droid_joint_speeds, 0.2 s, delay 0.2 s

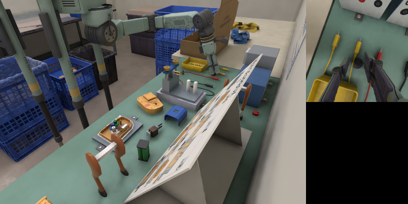R joints -72 84 80 112 104 85 -36, 748 129 32, 34 -2 -94, -5 -100 0, 36. Torso joints 609. Base. Camera 675 -786 461, -22 78 -58, 97 25 -3

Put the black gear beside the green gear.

[0.00, 0.00, 0.00, 0.00, 0.00, 0.00, 0.00, 1.00, 0.000, 0.000, 0.000, 0.00]
